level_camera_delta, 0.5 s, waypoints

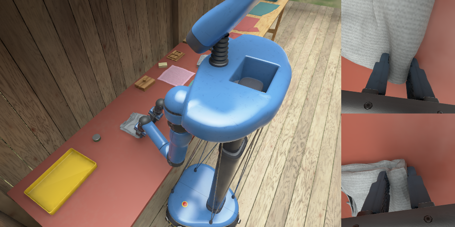R -179 1232 1095, -36 92 16, 77 39 -50, 30. L -261 1232 963, -29 92 26, 79 39 -48, 30. Base. Camera 2055, -2 73 69, 100 3 0

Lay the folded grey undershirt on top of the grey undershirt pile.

R495501503505501507481 L495501502504499507482 B500500500
